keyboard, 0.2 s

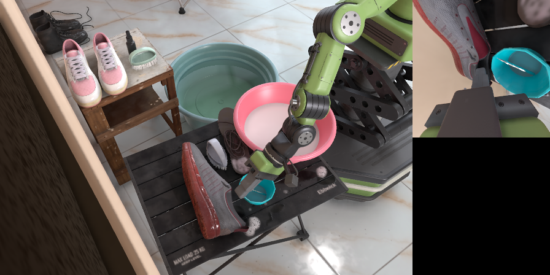R 62 813 430, -62 68 -38, 62 73 29, 0. Camera 1279, -3 80 60, 100 4 0

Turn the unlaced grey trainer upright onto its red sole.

> a2 f1 s1 k2 e1
